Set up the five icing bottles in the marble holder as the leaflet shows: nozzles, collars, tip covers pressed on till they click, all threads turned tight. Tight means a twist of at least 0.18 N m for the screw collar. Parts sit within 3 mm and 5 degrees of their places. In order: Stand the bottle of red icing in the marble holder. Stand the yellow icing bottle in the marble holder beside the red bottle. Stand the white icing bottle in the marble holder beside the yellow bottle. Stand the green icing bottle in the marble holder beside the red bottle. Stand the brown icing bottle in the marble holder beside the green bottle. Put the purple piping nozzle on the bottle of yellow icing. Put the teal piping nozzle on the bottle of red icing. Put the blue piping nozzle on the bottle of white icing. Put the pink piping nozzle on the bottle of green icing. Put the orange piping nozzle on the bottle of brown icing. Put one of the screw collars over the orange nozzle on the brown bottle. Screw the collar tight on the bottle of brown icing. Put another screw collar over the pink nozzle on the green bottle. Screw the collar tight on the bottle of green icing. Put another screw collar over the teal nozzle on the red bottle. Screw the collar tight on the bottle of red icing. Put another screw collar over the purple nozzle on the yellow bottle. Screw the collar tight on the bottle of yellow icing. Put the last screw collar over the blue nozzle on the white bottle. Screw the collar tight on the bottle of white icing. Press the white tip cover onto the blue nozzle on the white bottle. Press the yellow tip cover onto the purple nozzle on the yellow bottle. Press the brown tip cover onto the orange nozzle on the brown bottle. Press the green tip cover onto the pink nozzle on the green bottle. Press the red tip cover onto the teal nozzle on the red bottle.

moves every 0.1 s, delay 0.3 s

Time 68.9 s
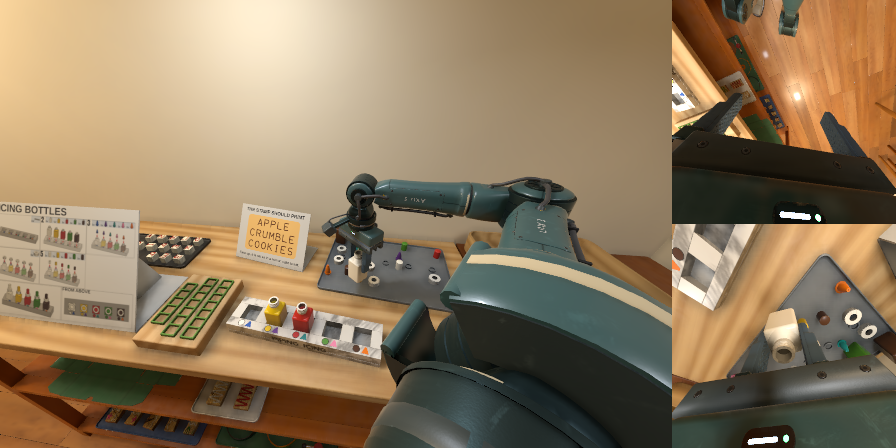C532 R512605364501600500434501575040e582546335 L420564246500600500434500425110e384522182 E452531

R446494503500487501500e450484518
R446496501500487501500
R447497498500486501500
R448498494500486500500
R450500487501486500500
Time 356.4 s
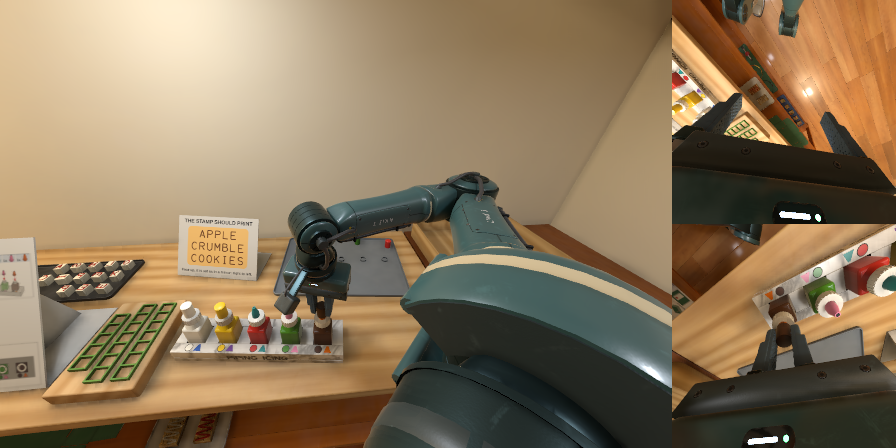C532 R492601325503599510402500521020e560547347 L420563246500600500434500425110e384521181 E452531

R500506500
hold
R500506500
R500504500
R500502500
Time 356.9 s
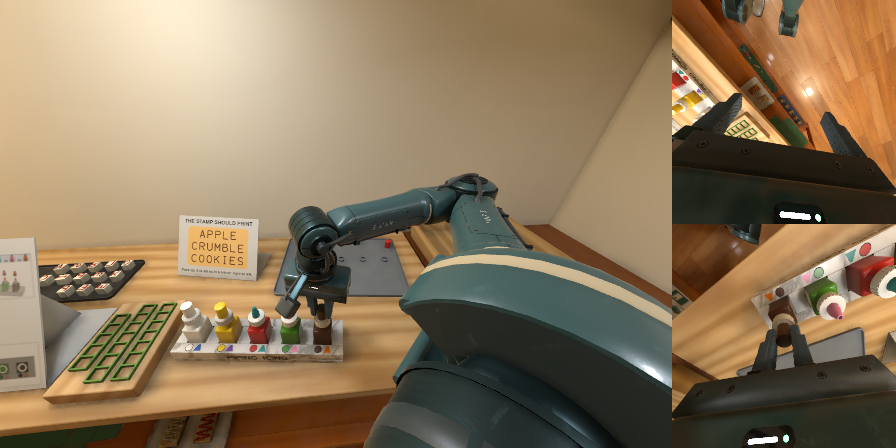C532 R492602326503599511402500521020e560548347 L420563246500600500434500425110e384521182 E452531

R500499500
R500497500
R500496500
hold
hold
hold
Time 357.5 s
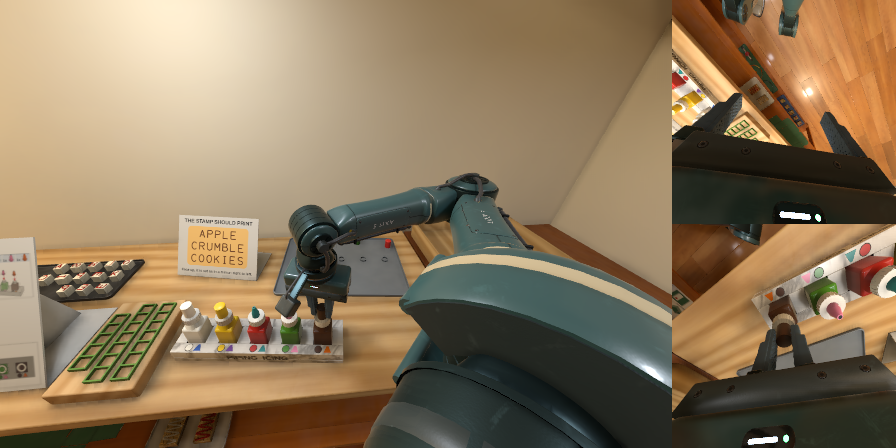C532 R493602325503599510402500521020e561547347 L420563246500600500434500425110e385521181 E452532

hold
hold
R500501500
R500503500
hold
R500501500500500500511
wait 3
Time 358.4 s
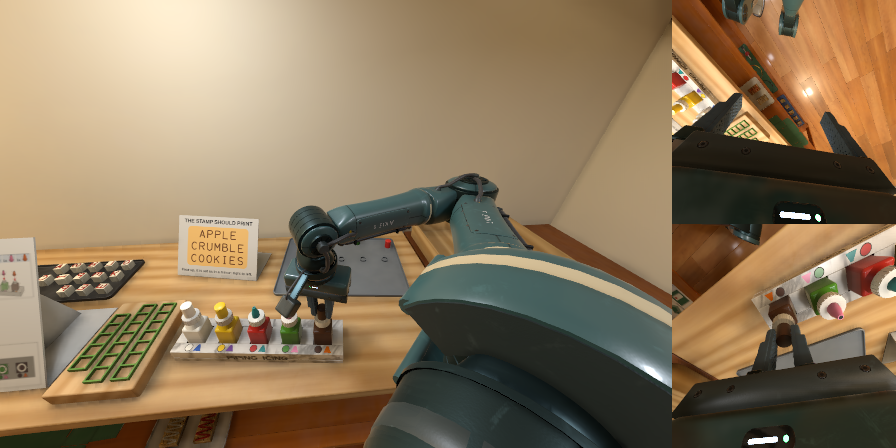C532 R493602325503599511402500521020e561548347 L420563246500600500434500425110e384521181 E452531

hold
hold
R500489500500500500504
R500479502
R503478509
R506481519
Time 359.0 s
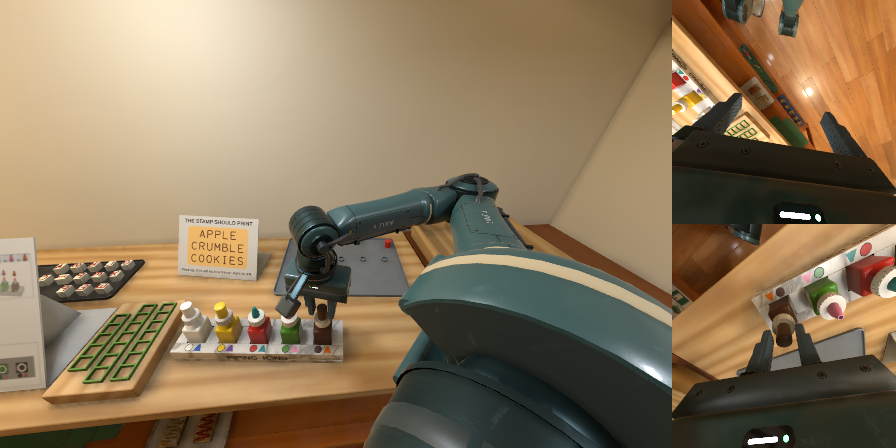C532 R493602325503599511402500521031e561548347 L420563246500600500434500425110e384521181 E452531

R510485533501499499500
R512488544
R514492550501499499500
R515495553501499500500
R516501553502499500500
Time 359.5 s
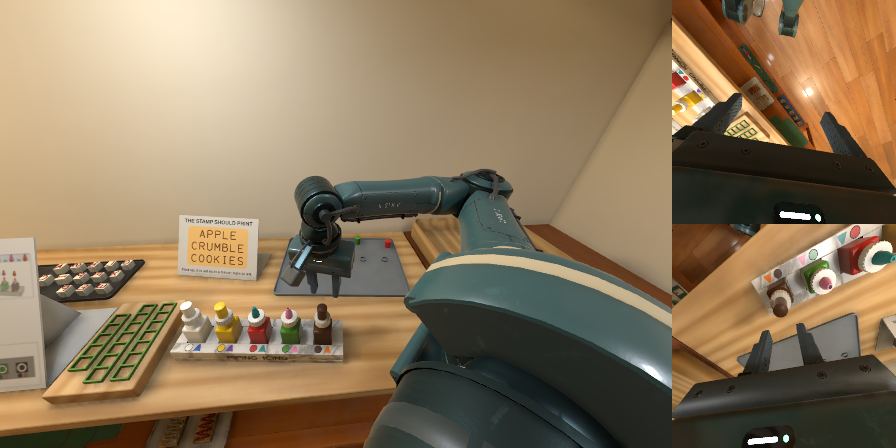C532 R494593331503599511402500521035e565545345 L420563246500600500434500425110e384521182 E452531

R516507553502499500500
R515513552502499499500
R514518551502499499496
R513521550502498500500
R514521550
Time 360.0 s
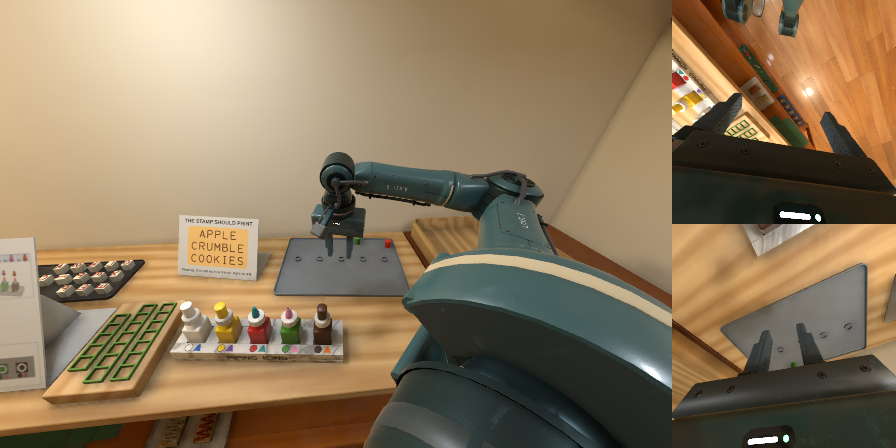C532 R503591361503599513402501519035e574545341 L420563246500600500434500425110e384521182 E452531

R514516551
R514512553502499500500e488500508
R513508553e484499510
R513506553502498500500
R513510551
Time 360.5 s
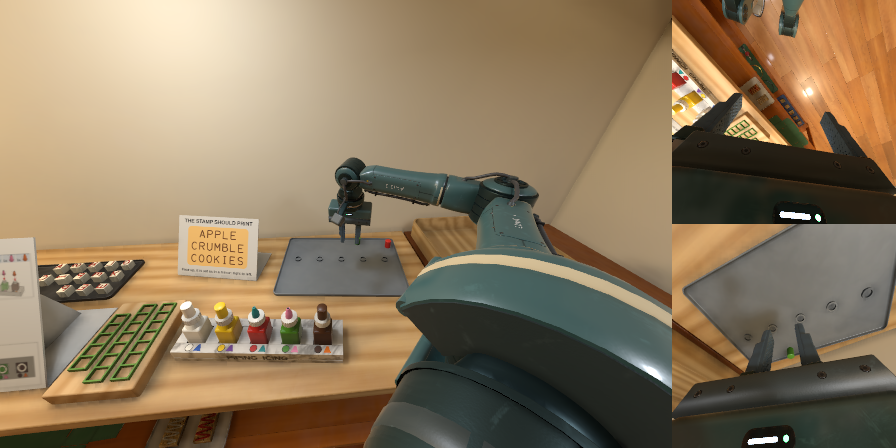C532 R510600386503599514401501516031e572547342 L420563246500600500434500425110e384521181 E452531

R512515547502499499504
R509519538
R506521527502499500500
R503521515
R501519507
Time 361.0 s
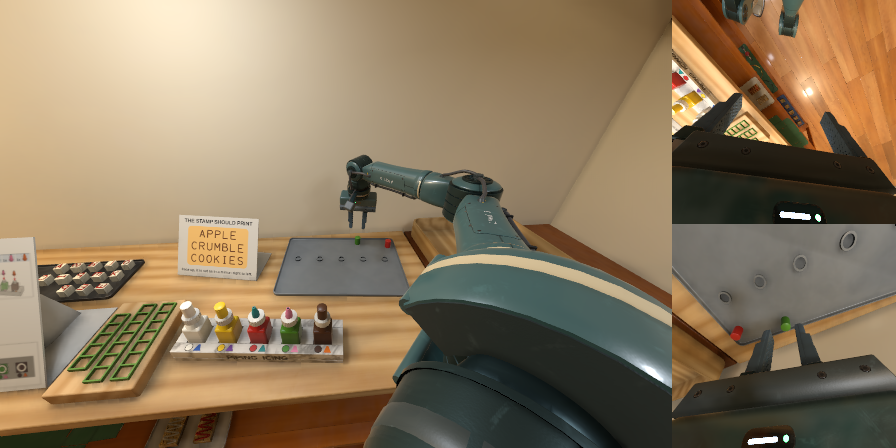C532 R518605414503599516401501514031e561548347 L420563246500600500434500425110e384521181 E452531

R500512502
hold
hold
hold
R499507500
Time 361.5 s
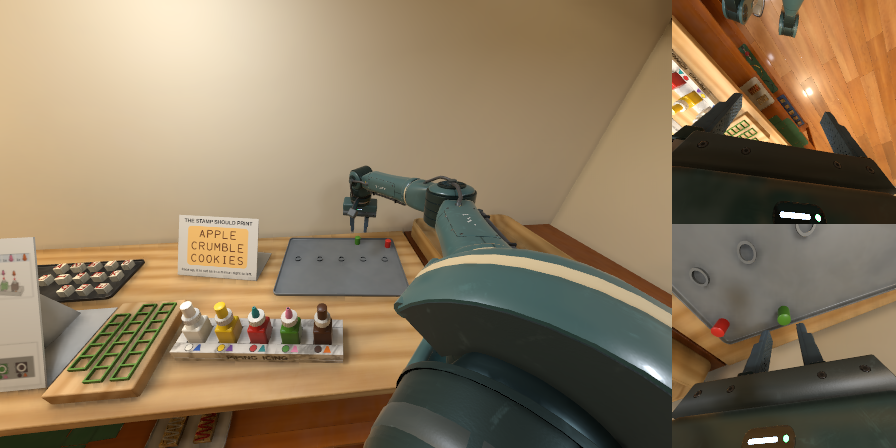C532 R520615424504598517401501513035e554551349 L420563246500600500434500425110e385521181 E452531

R499515501
R499520500
R499521500
R500518500
R500513500
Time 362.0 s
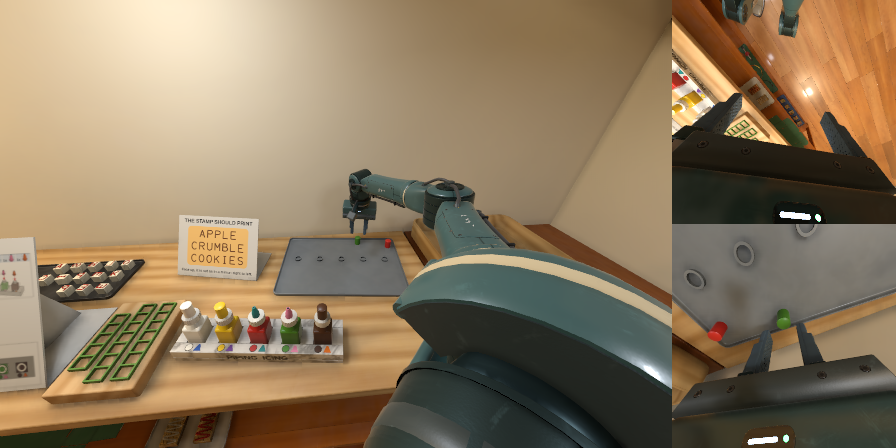C532 R520617424504598518401501513035e553552349 L420563246500600500434500425110e384521182 E452531

R500507500
R500503500
R500501500
hold
hold
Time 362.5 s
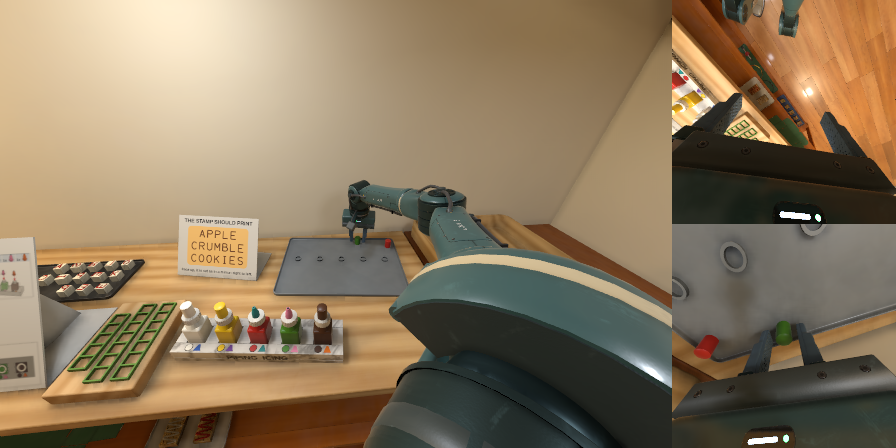C532 R520626424504598518401501513035e551555349 L420563246500600500434500425110e385521181 E452531

R500500500499500500465
hold
R500500500500500500500
hold
hold
hold
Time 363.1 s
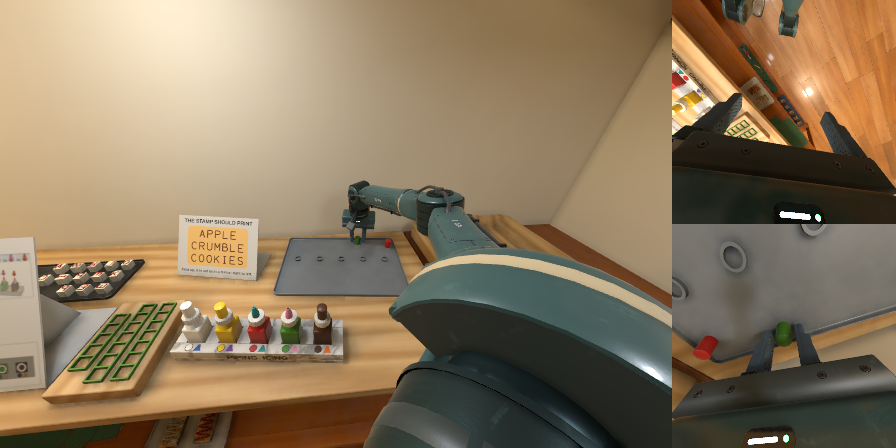C532 R520627424504598517401501513026e551556349 L420563246500600500434500425110e385521181 E452531

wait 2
R500488499
R499476497
R495466489
R490463480
R485465469
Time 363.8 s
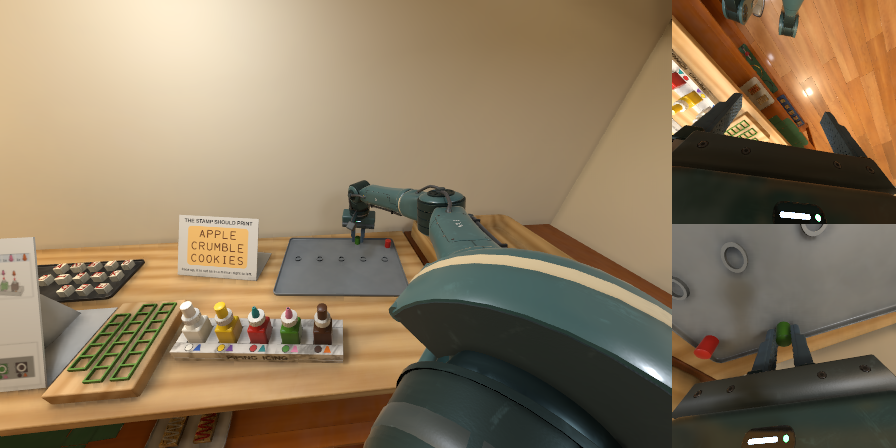C532 R520625424504598517401501513020e552555349 L420563246500600500434500425110e385521181 E452531

R482472461
R479482456
R478488453
R478491452499499500500
R477489452
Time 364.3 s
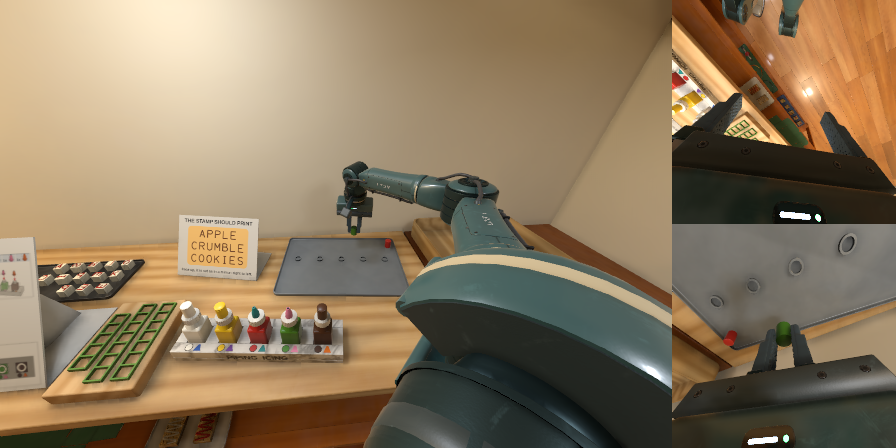C532 R514608411504598518401501513020e562548346 L420563246500600500434500425110e384521182 E452531

R478484454
R479479455e499493500 Le500500499
R480475456
R480473457
R479475457
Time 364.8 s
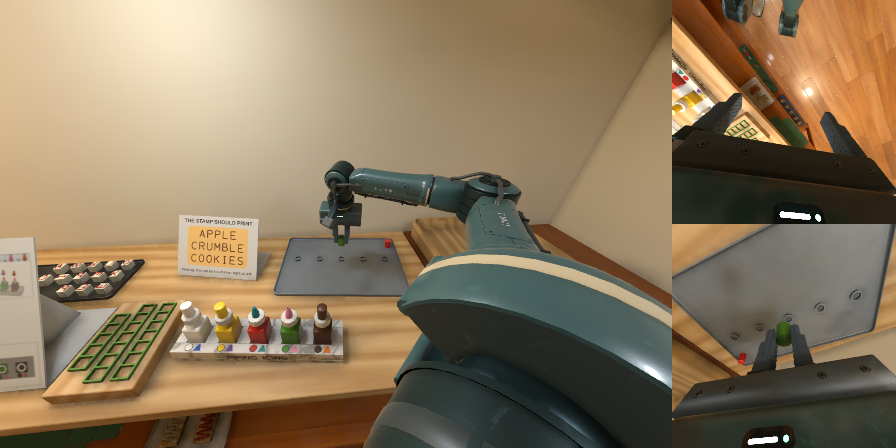C532 R504602388503598518401501512020e568547344 L420563246500600500434500425110e384521182 E452531

R478477456499499500500
R478482454
R478489452
R477496451
R477501452e470496509
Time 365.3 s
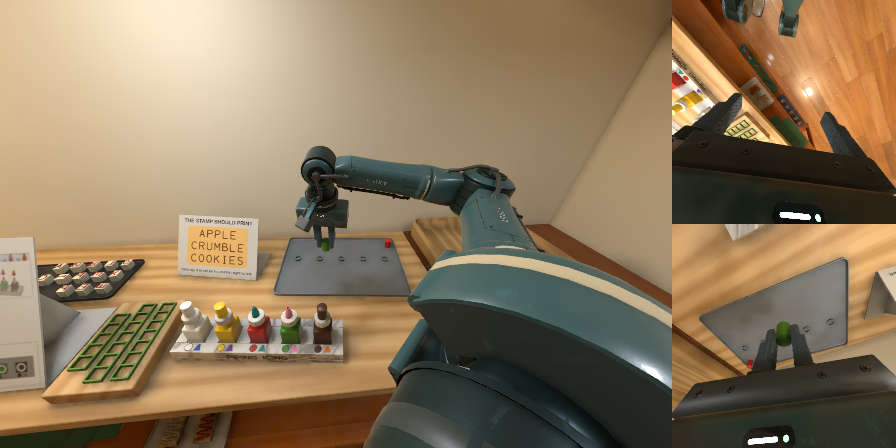C532 R492587363503598518401501512020e564544346 L420562246500600500434500425110e385521181 E452531

R478506455e468497508
R480509458e466498506
R484512466499499500500
R488513475
R494516486
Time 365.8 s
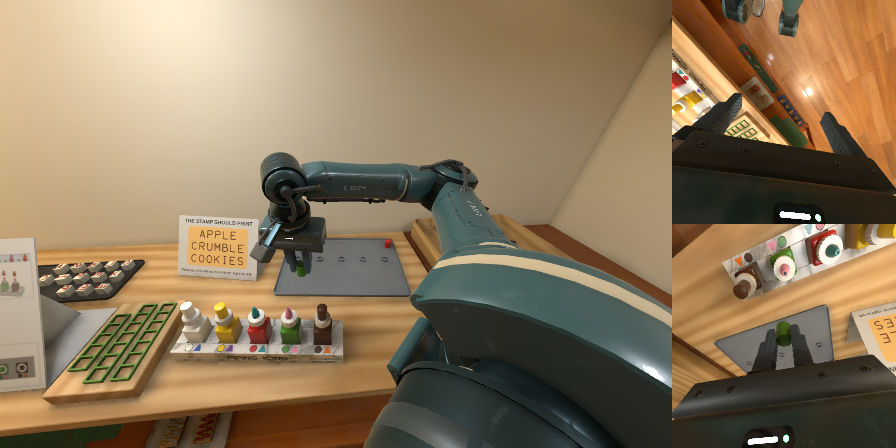C532 R480586337503598518401501512020e549542350 L420563246500600500434500425110e385521182 E452531

R498516495
R499511499
hold
hold
hold
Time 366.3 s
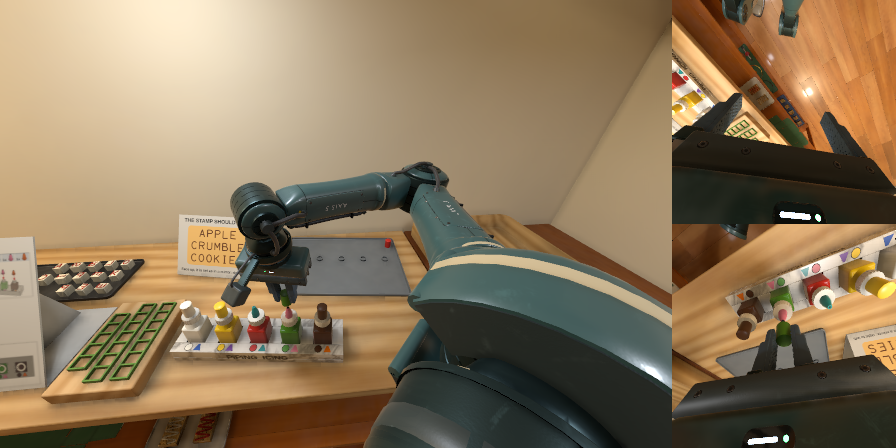C532 R475592326503598517401501511020e539544352 L420562246500600500434500425110e385521181 E452531

R500501500
R501502500
R501504500
R500505500
R500506500
R500506500
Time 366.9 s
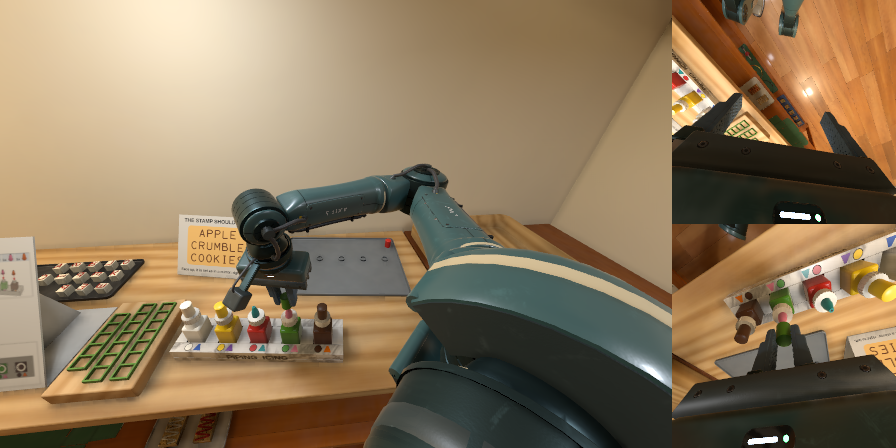C532 R475594326503598517401501511020e539545352 L420562246500600500434500425110e385521181 E452531

R500505500
R500505500
R500506500
R500506500
R500506500
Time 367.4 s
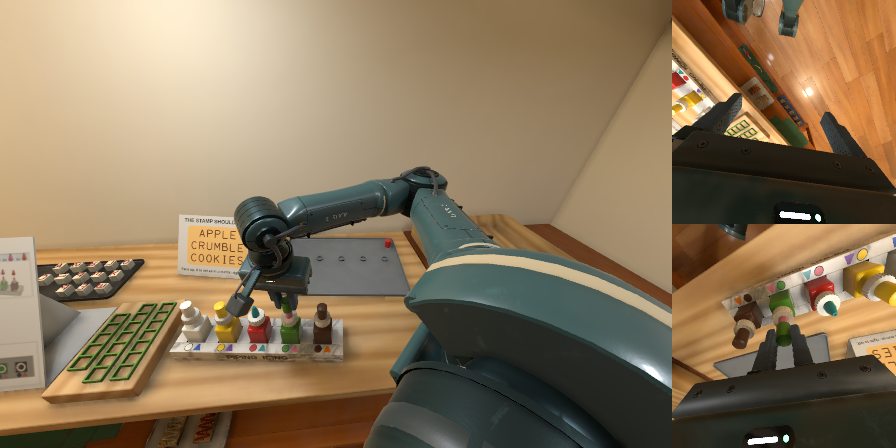C532 R475597326503598517401501511020e539546352 L420562246500600500434500425110e385521181 E452531

R500506500
R500506500
R500505500
R500504500
R500504500
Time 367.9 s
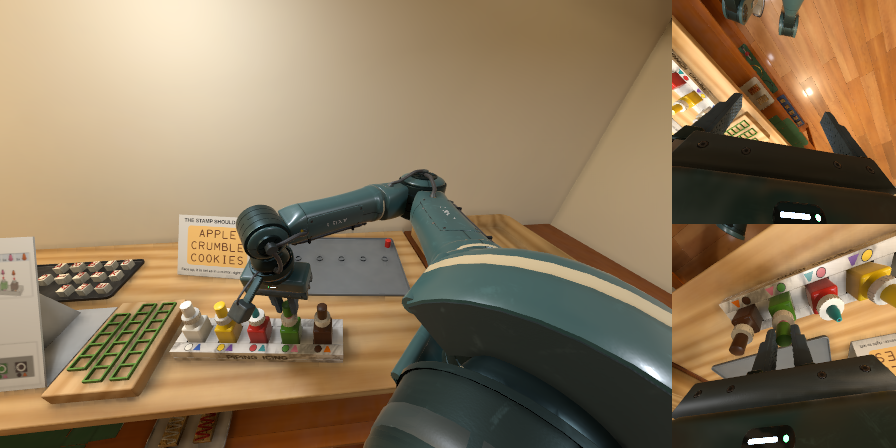C532 R475600326503598517401501511020e540547352 L420562246500600500434500425110e385521181 E452531

R500505500
R500507500
R500507500500500500500
hold
R500503500
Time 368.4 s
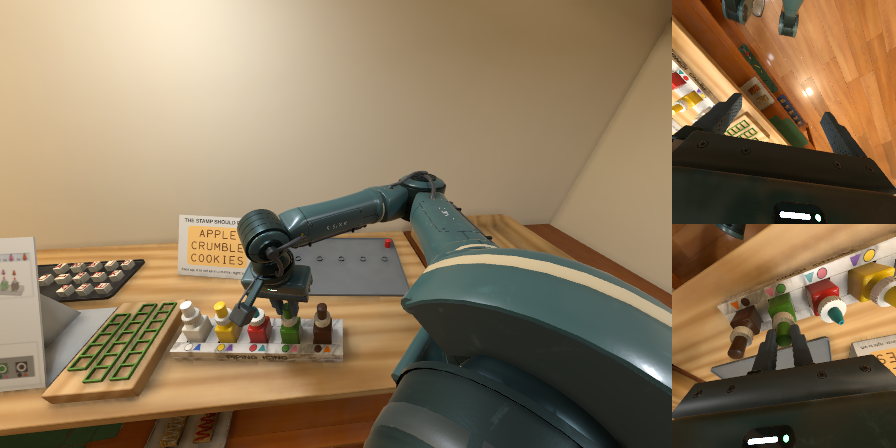C532 R475602326503598517401501511020e539548352 L420562246500600500434500425110e384521182 E452531

R500501500
R500499500
R500497500
R499496500
hold
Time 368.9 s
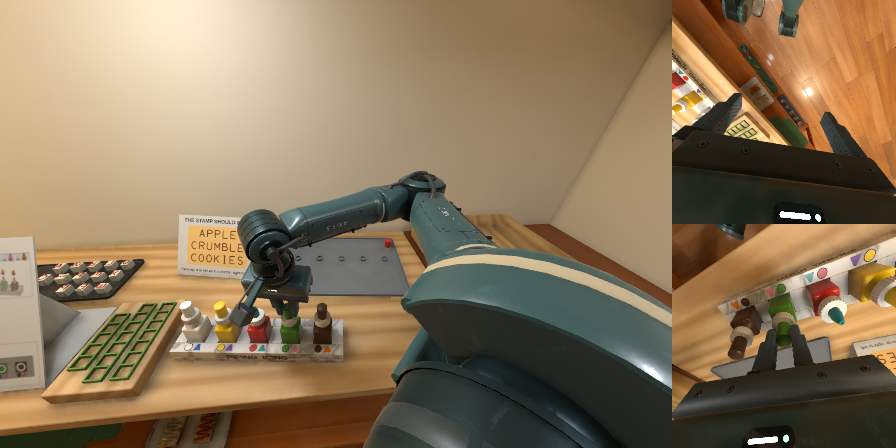C532 R475602326503598518401501511020e540548352 L420562246500600500434500425110e385521181 E452531

R500499500
hold
hold
R500500500
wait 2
R500501500
R500503500
hold
R500501500500500500512
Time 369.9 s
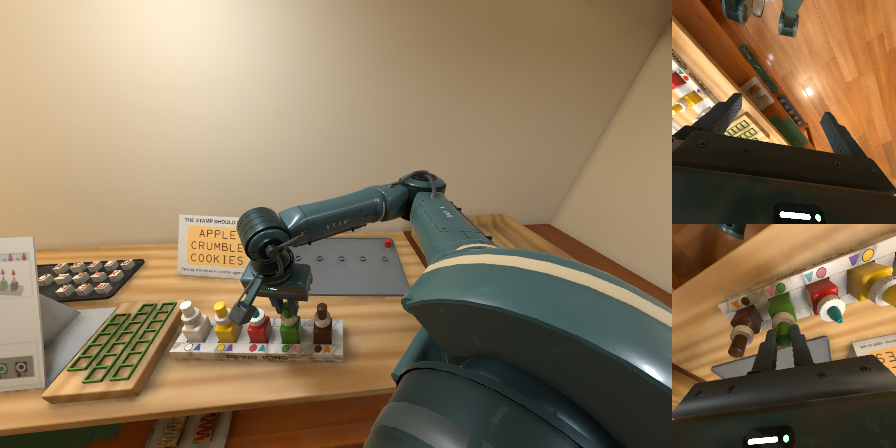C532 R475601326502598517401501511020e540548352 L420562246500600500434500425110e385521181 E452531

hold
hold
hold
hold
hold
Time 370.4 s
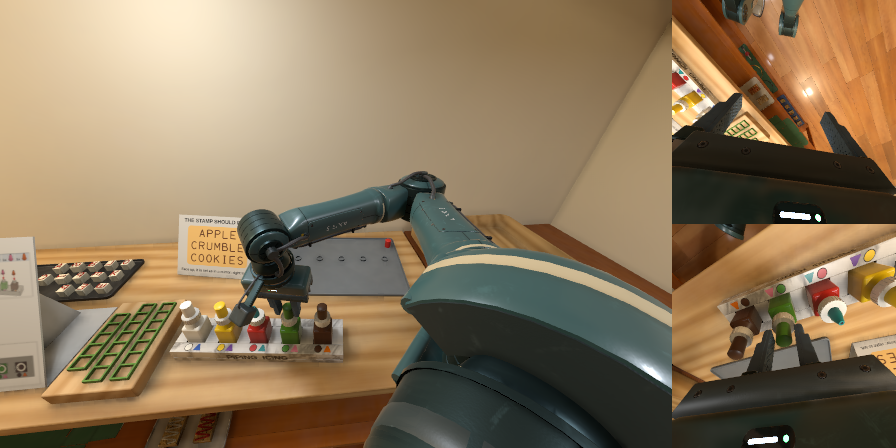C532 R475602326503598517401501511032e540548352 L420562246500600500434500425110e385521181 E452531

R500489500500500500503
R502479502
R507477507500502500500
R513481516500505500500
R521485527500508500500
R529487538500511500500
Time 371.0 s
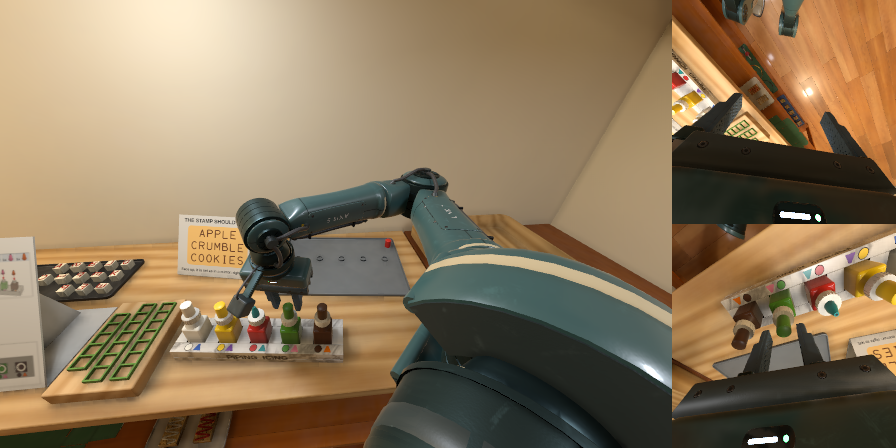C532 R476596327502598517401501511035e540547352 L420562246500600500434500425110e385521181 E452531

R536492545500514500500e546496487
R540496550500515499500e546497485
R541502553501516499500
R542508553501516500500
R541514552501516500500
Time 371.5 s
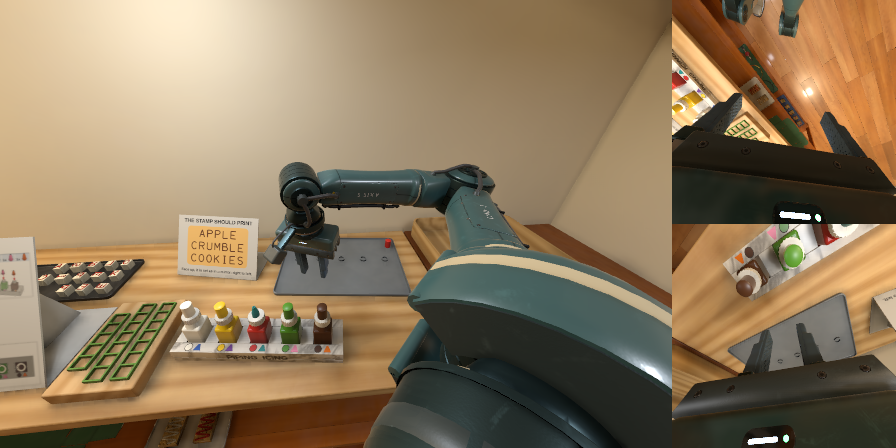C532 R490590345505598516405500530035e558544348 L420562246500600500434500425110e385521181 E452531

R541517551500515500497
R540519550500515500500
R539518550501515500500
R540516552501516499500
R540512552501516499500
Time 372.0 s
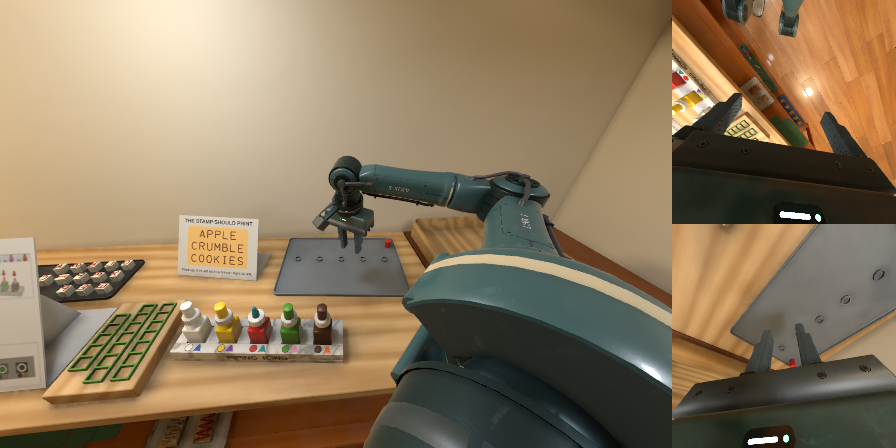C532 R512596373510599514417501556032e575545340 L420563246500600500434500425110e385521181 E452531

R540508552501515500500
R539507551501515500500
R536510548501514500500
R531515542501512500503
R523519532501510500500e480503512
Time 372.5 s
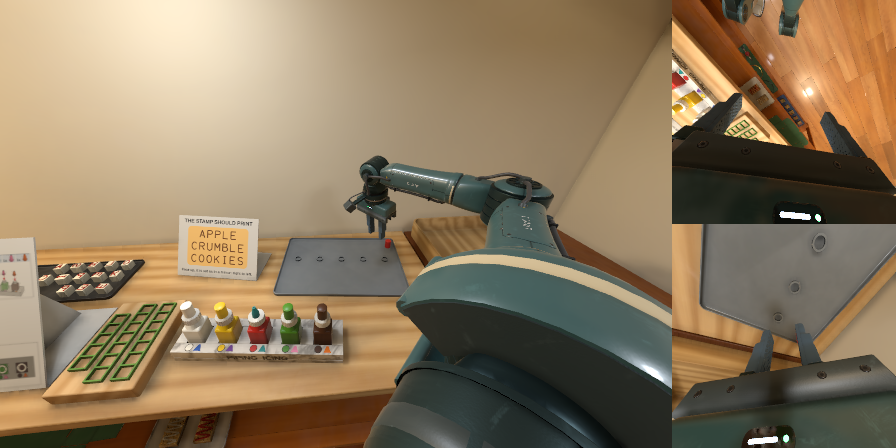C532 R534602400514598511437501578032e577546339 L420563246500600500434500425110e385521181 E452531

R515521522501507500500e483502510
R507521513
R502519506501501499500
R499512502
R499504501500500500500
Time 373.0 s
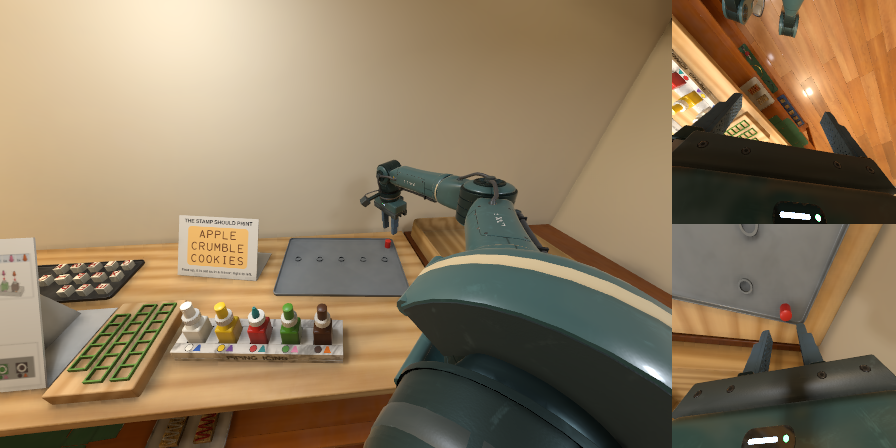C532 R547610417516598508452501588035e567548344 L420563246500600500434500425110e384521181 E452531

hold
hold
hold
hold
R500507500
R500515500
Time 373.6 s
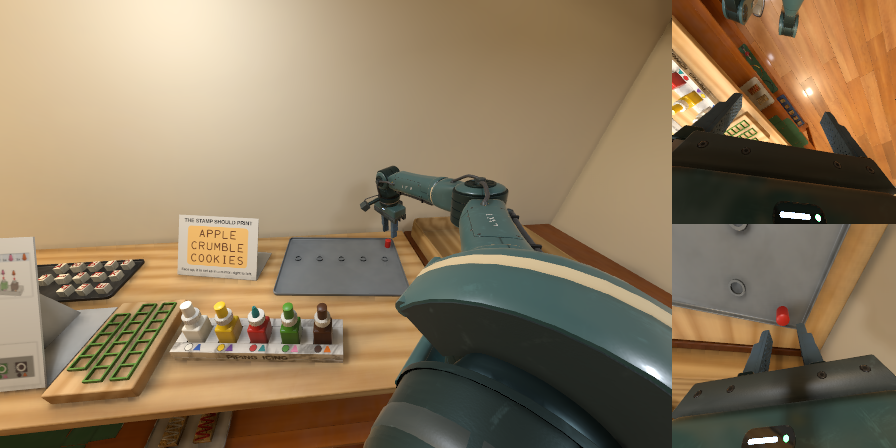C532 R548615419516598508453501588035e565549345 L420562246500600500434500425110e385521181 E452531

R500520500
R500521499
R501518500
R500513500
R499507500
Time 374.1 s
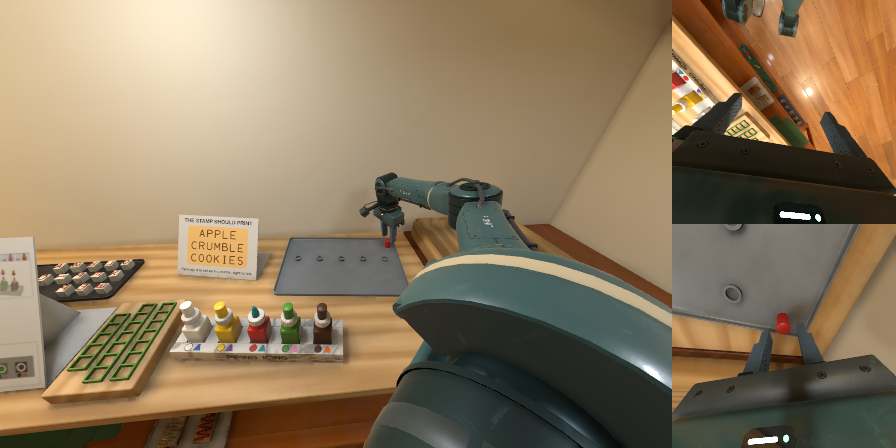C532 R548621419516598508453501588035e564550346 L420562246500600500434500425110e385521181 E452531

R500503500
hold
hold
R500500500500500500465
hold
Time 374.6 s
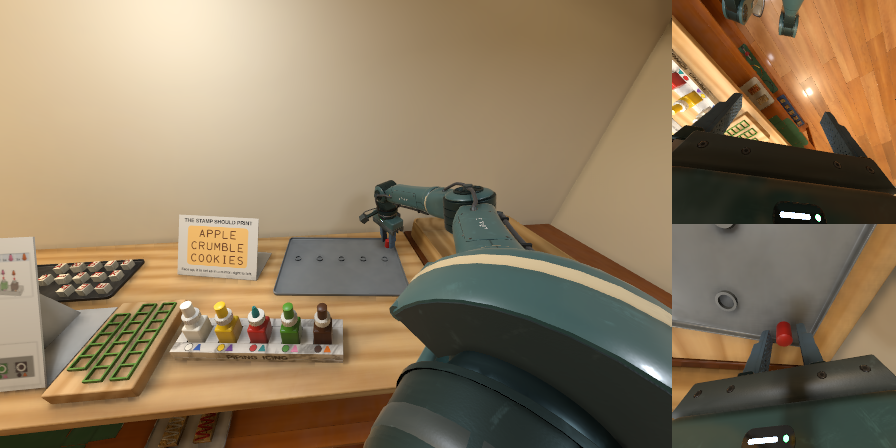C532 R548626419516598508453501588035e563552346 L420562246500600500434500425110e385521181 E452531

hold
hold
hold
hold
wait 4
R500488499
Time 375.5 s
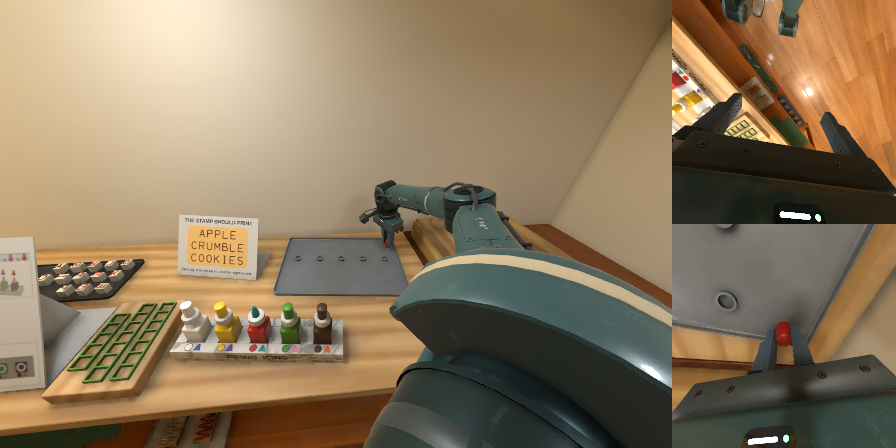C532 R548626419516598508453501588020e563552346 L420562246500600500434500425110e385521181 E452531

R498474497
R490464490
R482461482
R473466473500499500500
R467474467
R463483463499498500500
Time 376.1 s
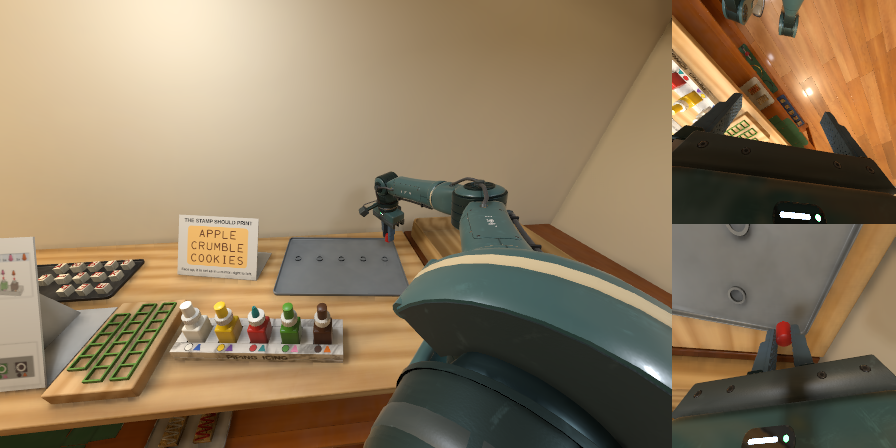C532 R546617417516598509453500588020e566549345 L420562246500600500434500425110e385521181 E452531

R461490461499498500500
R461493460
R461493460499499500500
R461489460499498500500
R461485461499498500500
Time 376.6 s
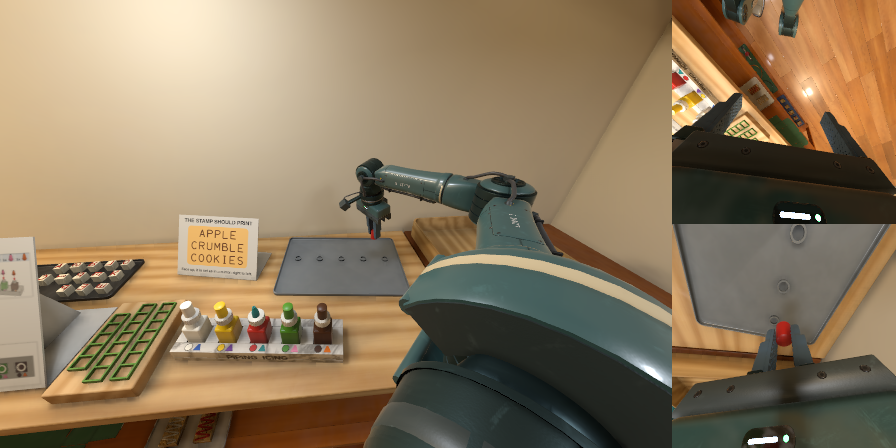C532 R531605401516598510450500587020e573546341 L420562246500600500434500425110e385521182 E452531

R461481461499498500500e485496509
R462480462e481495510
R463479462499499500500e478495510
R463479462499498500500e474495510
R462480462500498500500e470493510
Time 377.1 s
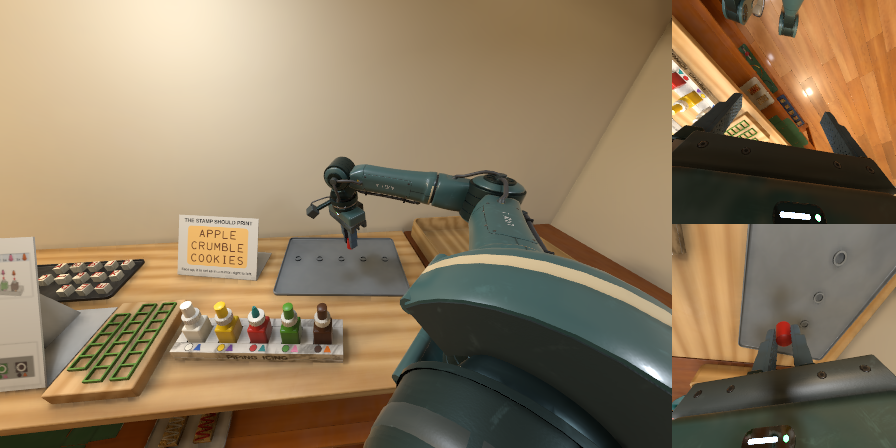C532 R508597378516598510448500585020e568546344 L420563246500600500434500425110e385521181 E452531

R462483462500498500500
R461487461
R460491460499499500500e461492508
R461496460499498500500e458487505
R461500460e457485502
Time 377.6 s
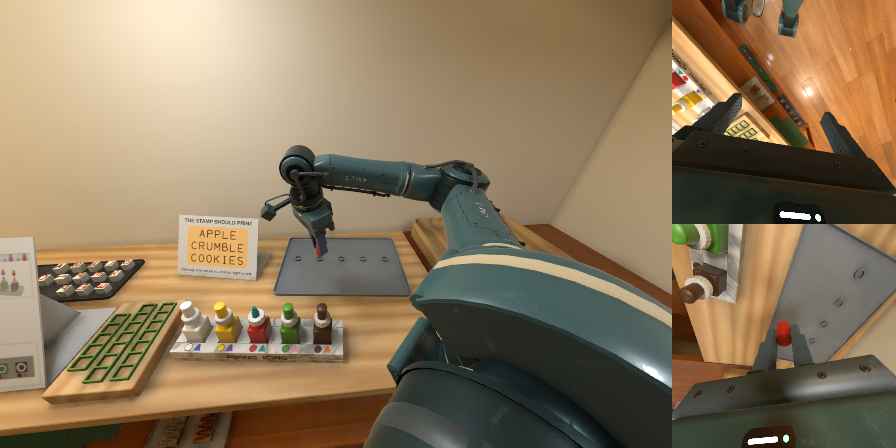C532 R488587358516598511445500584020e554543349 L420563246500600500434500425110e385521181 E452532

R462505462500498501500e456487499
R464508464e457492497
R471511471
R478513478499499500500
R488517488
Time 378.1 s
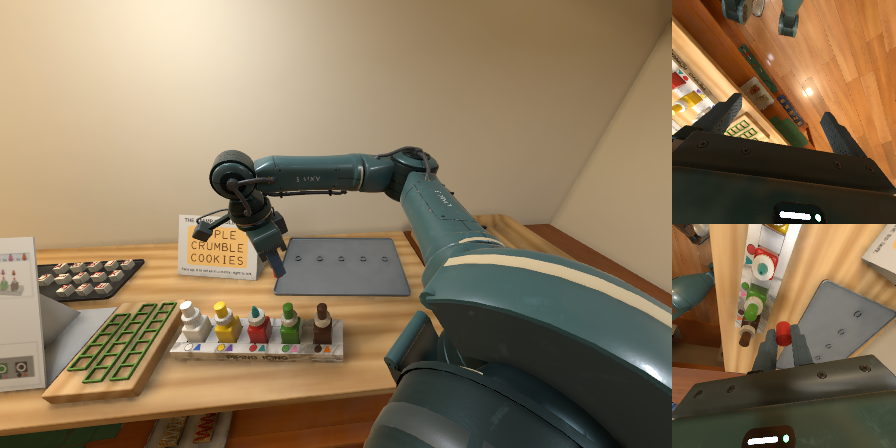C532 R467585337515598511443500582020e530536351 L420562246500600500434500425110e385521182 E452531

R495517495
R499512499500500501500
hold
hold
hold
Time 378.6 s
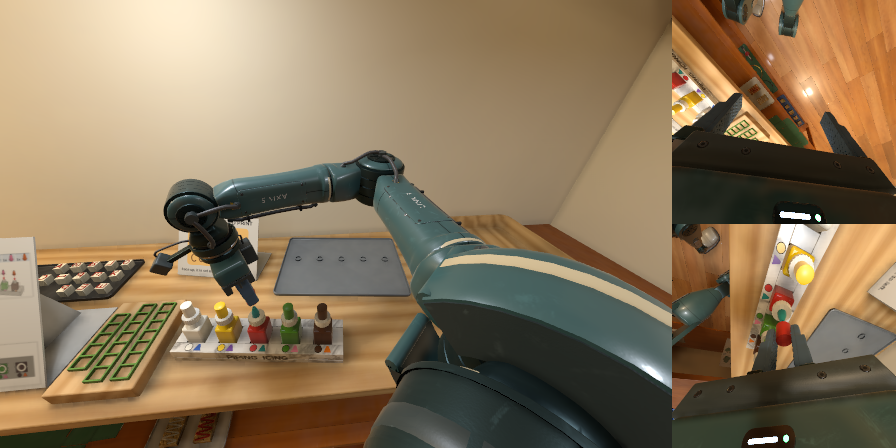C532 R458593327515598510442500581020e518538350 L420563246500600500434500425110e385521181 E452531

R500500500
R501502500
R501504499
R501505500
R500506500
R500506500
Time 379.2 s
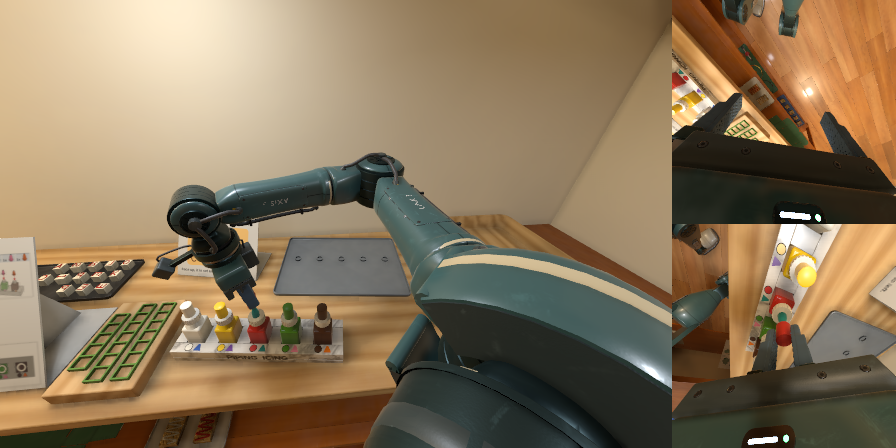C532 R458594327515598511442500581020e518539350 L420563246500600500434500425110e385521181 E452531

R500506500
R500505500
R500506500
R500506500
R500506500
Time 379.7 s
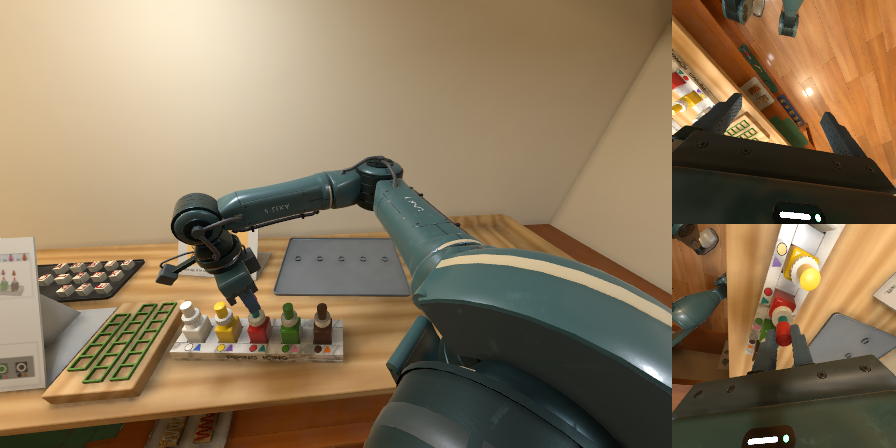C532 R458597327515598511442500581020e518541350 L420563246500600500434500425110e385521181 E452531

R500506500
R500506500
R500505500
R500504500
R500504500
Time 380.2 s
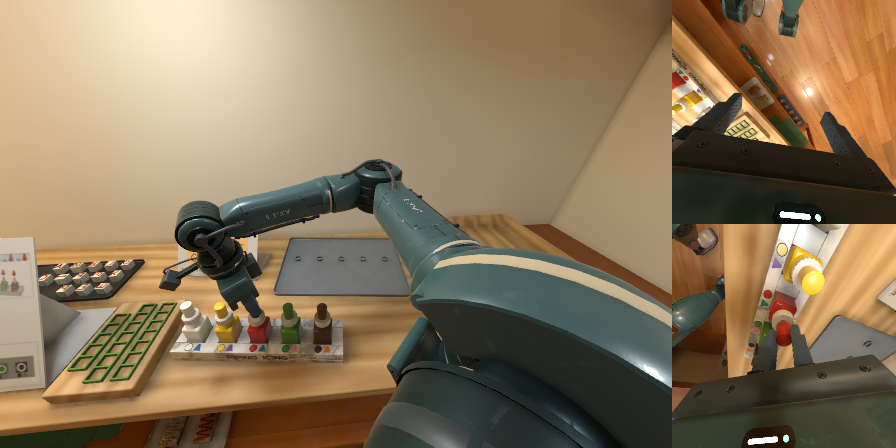C532 R458600327515598511442500581020e518542350 L420563246500600500434500425110e385521181 E452531

R500505500
R500507500
hold
R500505500
R500503500
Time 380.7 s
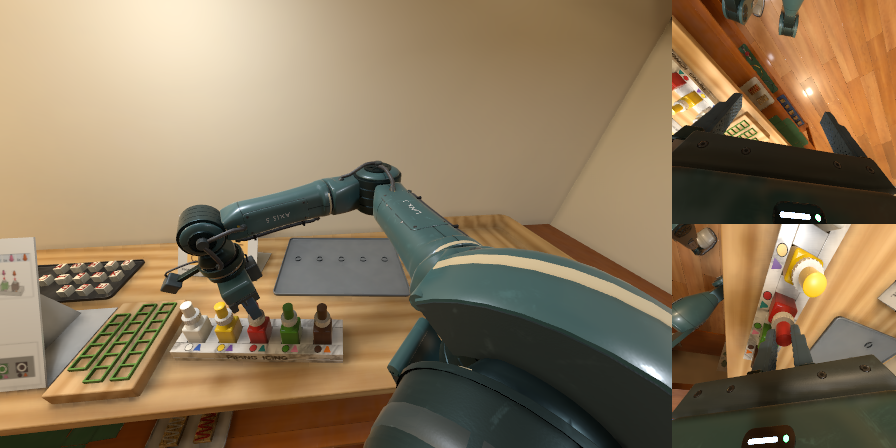C532 R458602327515598511442500581020e518543350 L420563246500600500434500425110e384521182 E452531

R500500500
R500498500
R500497500
R500496500
hold
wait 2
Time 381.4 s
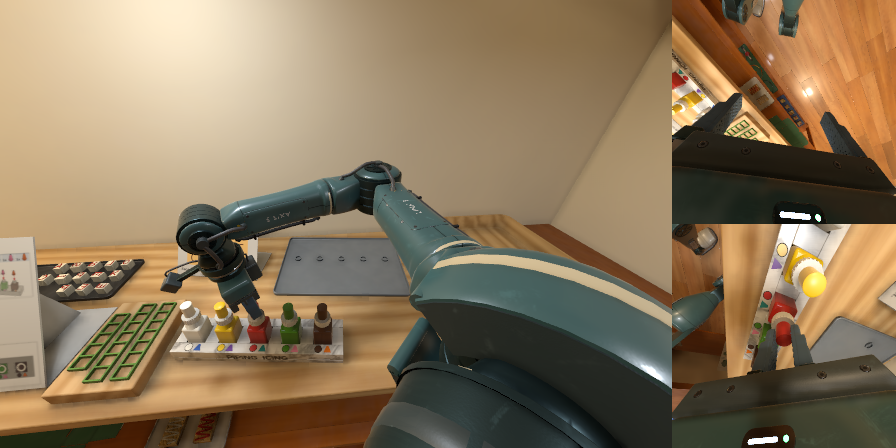C532 R458601326515598511442500581020e518543350 L420563246500600500434500425110e385521181 E452531

hold
R500502500
R500503500
hold
R500501500500500500512
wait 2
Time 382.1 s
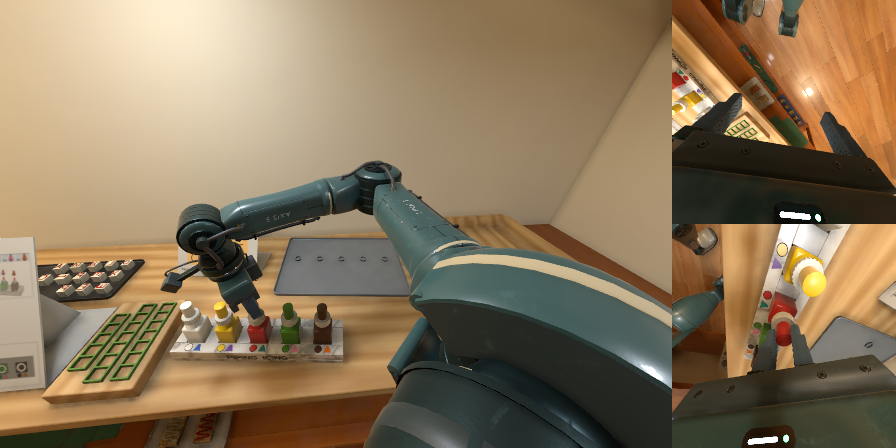C532 R458602327515598511442500581020e518543350 L420563246500600500434500425110e385521181 E452531

hold
hold
hold
R500490500500500500538
R500480499
R500476495
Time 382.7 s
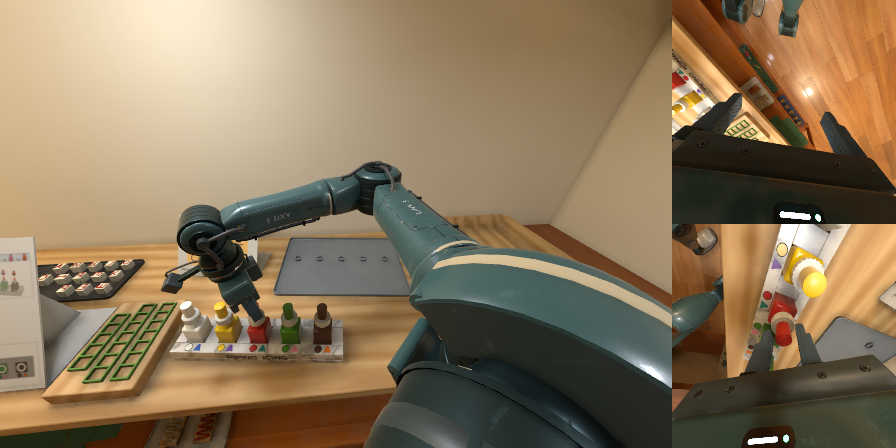C532 R458602327515598511442500581032e518543350 L420563246500600500434500425110e385521181 E452531

R500478490
R499479480
R499480471
R499484467e483487494
R500488468e484483493
